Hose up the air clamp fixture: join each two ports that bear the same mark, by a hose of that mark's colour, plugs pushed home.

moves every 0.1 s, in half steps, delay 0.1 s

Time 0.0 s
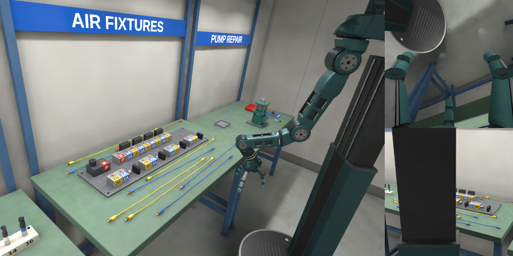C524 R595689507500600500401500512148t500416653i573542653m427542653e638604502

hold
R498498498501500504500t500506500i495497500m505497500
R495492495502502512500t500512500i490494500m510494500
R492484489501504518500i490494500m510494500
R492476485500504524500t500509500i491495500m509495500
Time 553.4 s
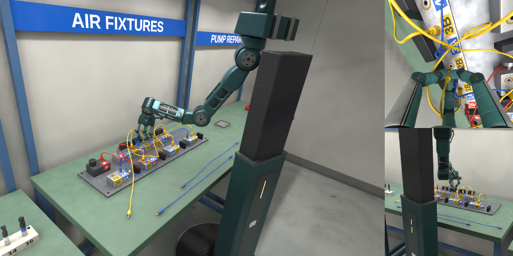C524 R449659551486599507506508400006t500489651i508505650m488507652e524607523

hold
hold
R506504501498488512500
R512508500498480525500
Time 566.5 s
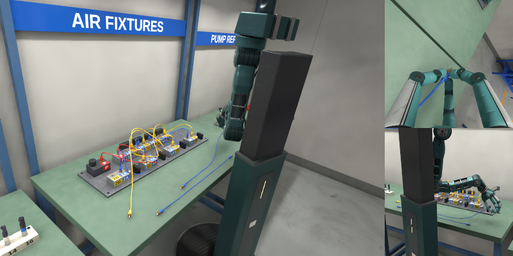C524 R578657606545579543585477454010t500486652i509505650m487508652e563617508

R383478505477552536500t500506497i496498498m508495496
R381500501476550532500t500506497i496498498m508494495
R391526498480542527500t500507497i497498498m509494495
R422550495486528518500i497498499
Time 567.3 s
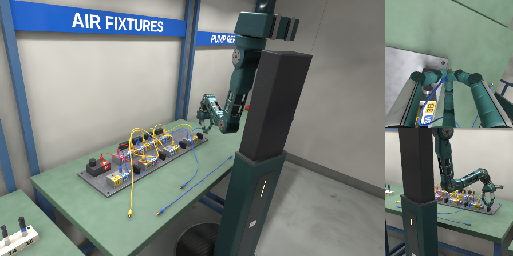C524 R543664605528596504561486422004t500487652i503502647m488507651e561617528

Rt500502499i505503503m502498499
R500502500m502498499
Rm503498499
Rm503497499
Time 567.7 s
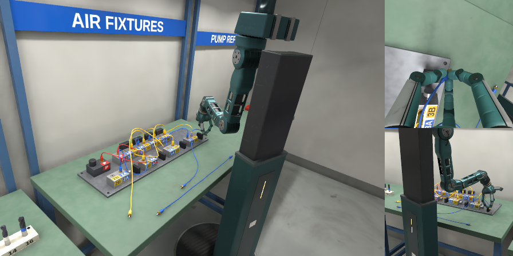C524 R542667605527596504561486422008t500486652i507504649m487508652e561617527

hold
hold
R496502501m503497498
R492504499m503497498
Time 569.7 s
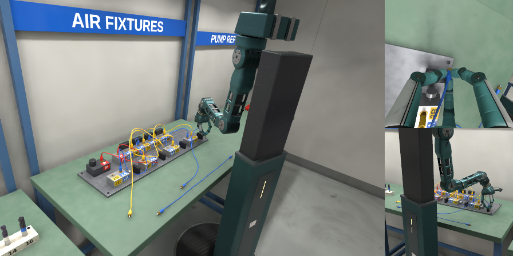C524 R540669604527596505561487422008t500487651i510506651m489506651e561617527

Rm532483472
R500498500t501528481i465479465m532483473
R504488501t501528481i465479465m532483473
R512472502t501526483i467480469m530485476
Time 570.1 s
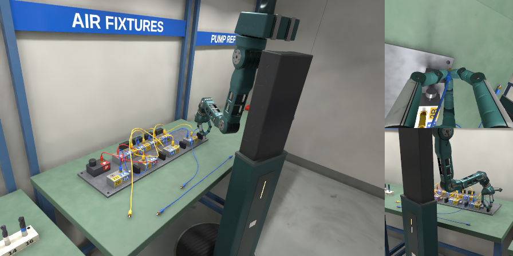C524 R540669604527596504561487422006t500488651i509505650m490506650e561617527

R512452498501496496500t501521487i472483476m524488483
R503432490502486488500t501520489i473483478m523489485
R483420478505468477500t501520489i473483478m523490485
R465416465509450466500t501521487i472482475m525489483
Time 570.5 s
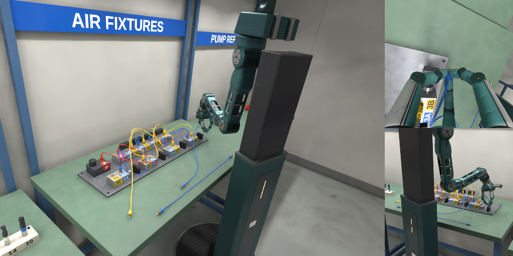C524 R542660604530595507563485424006t500488651i509505650m490506650e561617527

R455416452510438458500t501524484i469480471m528487479
R452416448511434454500t501527482i466479467m531485475
R455424456511434454500t501528481i465478464m533484473
R459438466510434456500t501528481i465478464m532484473
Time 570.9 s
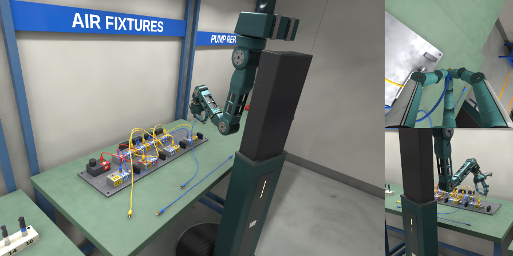C524 R534642595548583530583470453006t500488651i509505650m490506650e560617524

R462452475510434456500t501528481i465478464m532485474
R463462483510434456500t502528481i465478464m532485474
R464468489509434454500t502526483i466479467m530486477
R465472493509434454500t502521487i471481474m524490484
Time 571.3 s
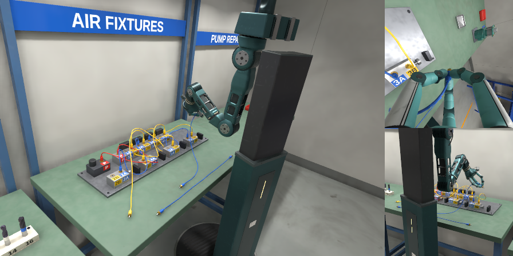C524 R526630590549563561583445490006t500488651i509505650m490506650e560617522

R465478495509434454500t502519489i472482476m522491486
R465480497509434454500t502520488i472482475m522491486
R465482499509434454500t502523486i469480470m526489482
R465482499510434456500t502520488i472481474m522492486
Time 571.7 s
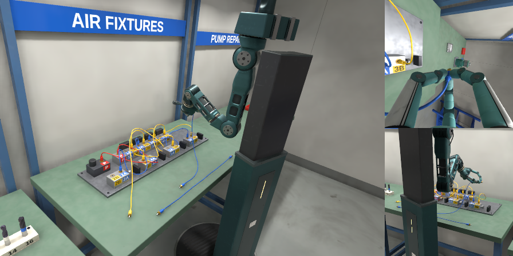C524 R518624590531543585557420520006t500488651i509505650m490506650e562617520

R465484497511434454500t502520488i472481474m522492486
R463484497511434454500t502520488i472481474m522492486
R463484497511434454500t502520489i471481474m522492487
R464484499513436454500t502520489i471481474m522492487
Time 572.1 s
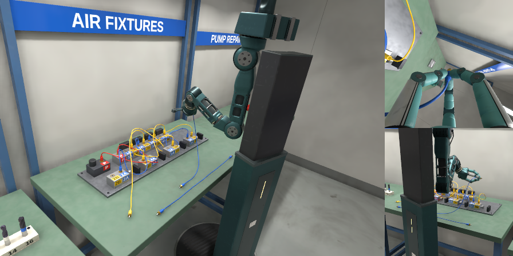C524 R510620589499531595516406530006t500488651i509505650m490506650e567617518

R464486499513436454500t502520488i471481473m522493487
R463488497515436453500t502520488i471481473m522493487
R463486495515434453500t502520488i471481473m522493487
R461486494515434451500t502520488i471481473m522493487
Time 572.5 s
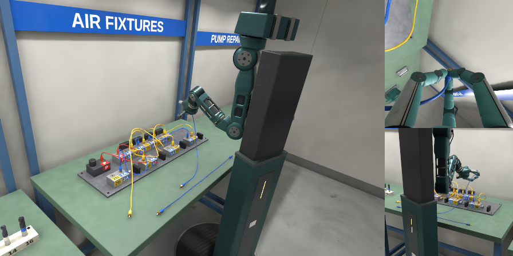C524 R501617589465527590472406518006t500488651i509505650m490506651e569617517

R461486494515436451500t500521487i475486481m525486481
R463488493517436451500
R462488491517436453500
R464488491517436453500
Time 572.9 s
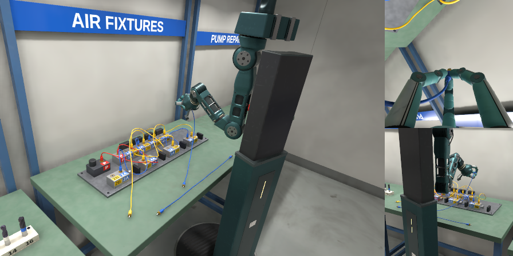C524 R492615587438535570440421486006t500488651i510506650m490506650e566617518

R466488489517436453500
R468488489517436453500
R472488486519436453500
R475490483519436453500
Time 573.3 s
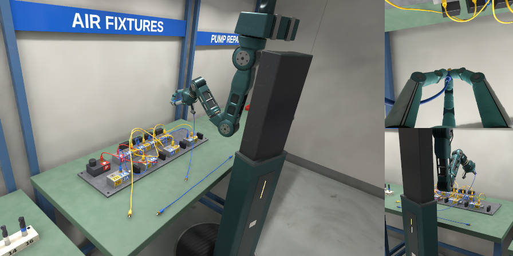C524 R485612584426551544433447448006t500488651i510506650m490506650e558617523

R479492481517436453500
R481492481517436453500
R481500479517436451500
R481512479517438449500
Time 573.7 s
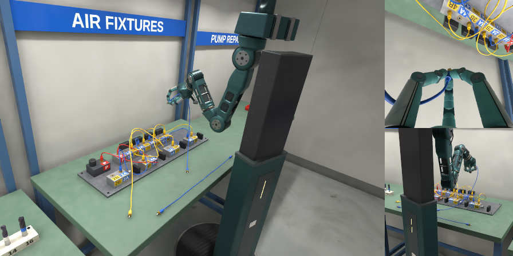C524 R480611580432571518453476415006t500488651i510506650m490506650e548615530

R481534479514448445500
R479562481514460441500
R479580483512474444500
R482580488509486452500
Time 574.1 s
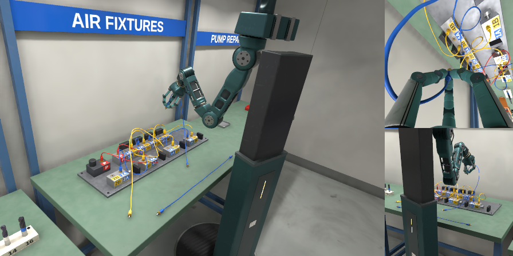C524 R477619575460591506483499401006t500488651i510506650m490506650e539612533

R489566494507492467500t500524485i471483477m528484478
R494548499503496479500t500527482i468482472m531482473
R498528500501500490500t500526483i469482474m530483475
R500512502t500521487i474485480m524486481
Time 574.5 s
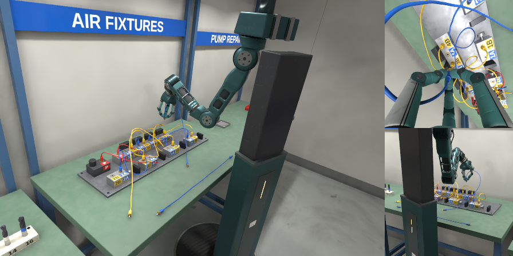C524 R475633573485598509492507401006t500488651i510506651m490506650e535611531

R500504500
hold
hold
R500500500
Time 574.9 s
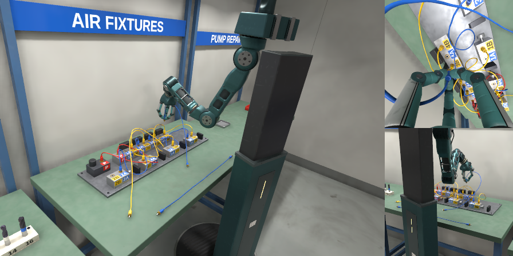C524 R475635573486599509491507401006t500488651i510506651m490506650e535611530

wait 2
R500512500
R500526500
R500538500500502500500
R498544500
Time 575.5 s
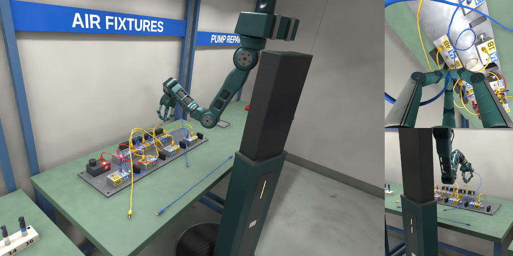C524 R475637574486599509491507401006t500488651i510506651m490506650e536612530

R498546500500504502500
R496548503
R495548505
R491548507
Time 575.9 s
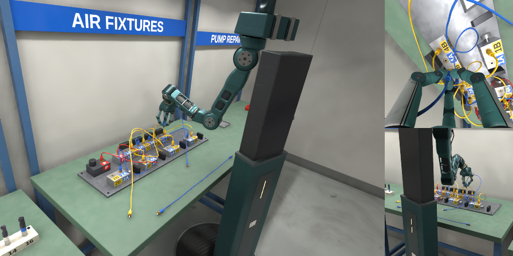C524 R474647574486599509489507401006t500488651i510506651m490506650e539613529

R485542510
R482536515
R482530515
R484524513
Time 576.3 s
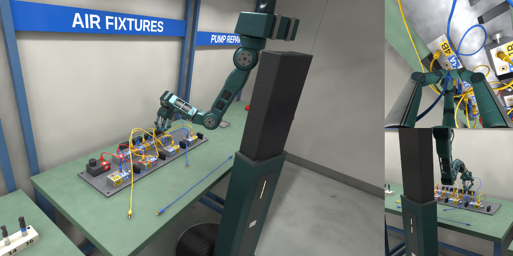C524 R472656576486599509489507401006t500488651i510506651m490506650e538613529

R489512508
hold
hold
hold
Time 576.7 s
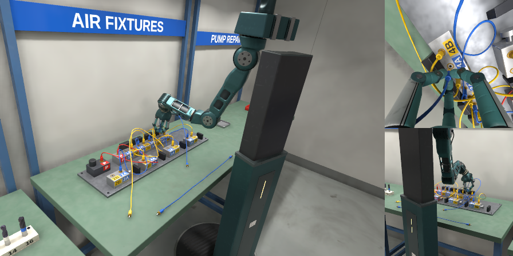C524 R469659578486599509489507401006t500488651i510506651m490506650e536612530

hold
R498504502500510498500
R496508503500516498500
R496508503500512498500
R500508500
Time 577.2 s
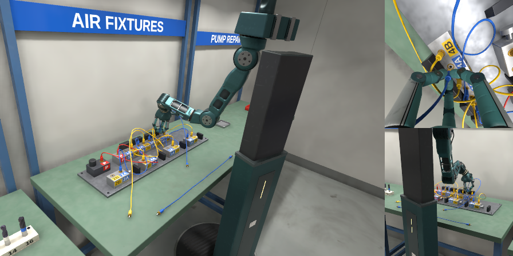C524 R469660578487599510483508402006t500488651i510506651m490506650e535611531

R502508500
R502506500
R500506500
R500506500
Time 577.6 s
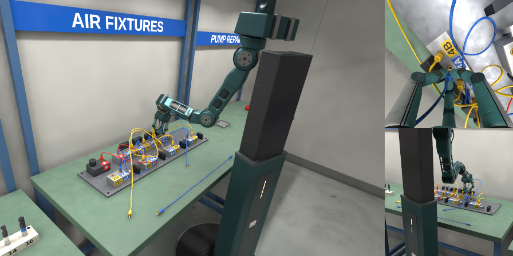C524 R469661578488599510481508402006t500488651i510506651m490506650e534611531

R500508500
R500510500
Rt500524485i471483477m528484478
R500508500t500527482i468482472m531482473
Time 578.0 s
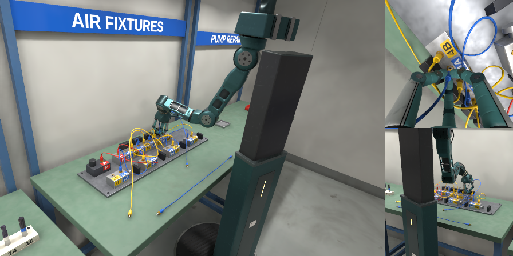C524 R469662578488599510481508402006t500488651i510506651m490506650e534611531

Rt500530479i466480468m533481469
hold
hold
R500512500
R500518500
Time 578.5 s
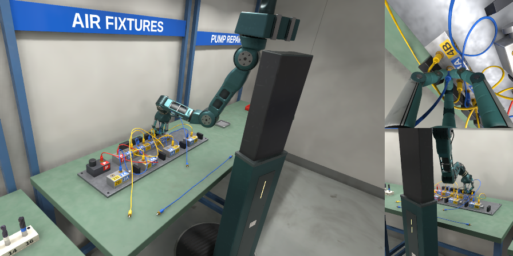C524 R469662578487599510481508402006t500488651i509505650m491505650e534611531

R500522500
R500524500
R500528500
R500532500
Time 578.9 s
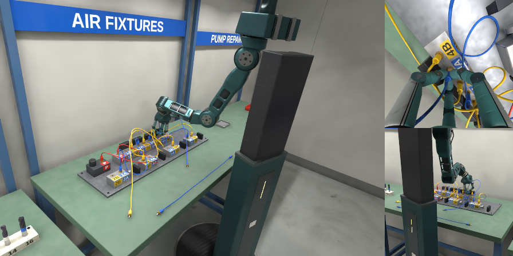C524 R469663578487599511481508402006t500488651i509505650m491505650e534611531

R500530500
R500526500
hold
hold
